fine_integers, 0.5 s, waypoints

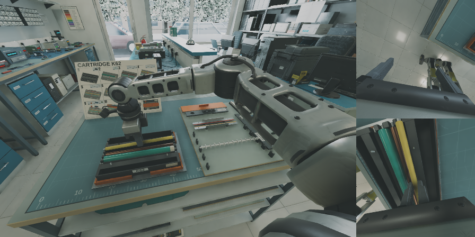R 480 -46 67, -1 -4 -100, 97 -24 0, 12. L 334 390 220, 0 0 -100, 0 -100 0, 110. Base. Head -25 37. Camera 119 -37 423, 72 -34 -60, -42 -91 0
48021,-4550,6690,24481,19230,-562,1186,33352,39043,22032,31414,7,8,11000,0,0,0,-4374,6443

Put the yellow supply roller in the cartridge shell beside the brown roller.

48042,-4398,5745,24475,19234,-556,0,33350,39056,22024,31418,7,5,11000,1,4,4,-4371,6443
